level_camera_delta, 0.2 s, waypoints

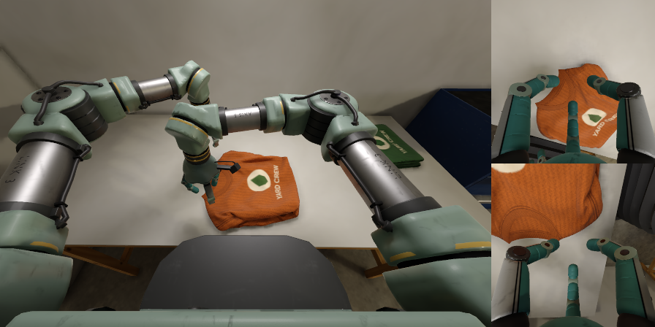R -119 438 281, -3 100 0, -55 -2 -83, 49, tips 0 -33 147, 28 16 146, -28 16 147. L -137 427 514, 3 99 13, 44 -13 89, 50, tips 0 33 147, 28 -17 146, -28 -17 147. Base. Head 0 48. Camera 1374, 0 75 67, 100 0 0

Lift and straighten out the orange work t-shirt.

R471503501500495497501t500500500i499500500m500500500 L470504498497506503499t500499500i500500500m500500500 B500500500 E500500
